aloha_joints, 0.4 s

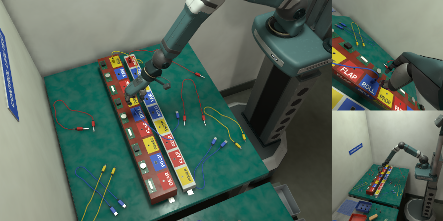R joints 2 54 93 -8 -1, 709 -14 161, 7 -2 -100, 100 -3 7, 14, tips 15 27 124, 15 68 126, 6 44 74. Torso joints 783. Base. Camera 879 729 1226, -21 -51 -83, -92 38 0
[0.043, 0.936, 1.627, -0.138, -0.021, 0.15, 0.015, 0.027, 0.124, 0.015, 0.068, 0.126, 0.006, 0.044, 0.074, 0.783, 0.000, 0.000, 0.000]

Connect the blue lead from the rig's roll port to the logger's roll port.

[0.030, 0.829, 1.880, -0.220, 0.092, 0.06, 0.015, 0.033, 0.124, 0.016, 0.058, 0.125, 0.006, 0.043, 0.073, 0.783, 0.000, 0.000, 0.000]
